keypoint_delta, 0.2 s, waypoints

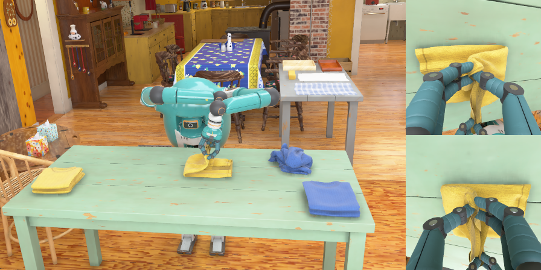R 1 773 1927, -23 97 3, 96 24 -15, 0, tips 0 -6 143, 12 7 145, -12 7 145. L -12 777 1786, -22 97 4, -96 -23 15, 0, tips 0 6 143, 12 -7 144, -12 -7 144. Base. Camera 1661, -2 35 94, 100 4 0

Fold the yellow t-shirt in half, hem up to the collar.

R520519498498499499498499499t500517491i500487494m500486494 L520519497498499501498499501t500484492i500513494m500512494 B500500500
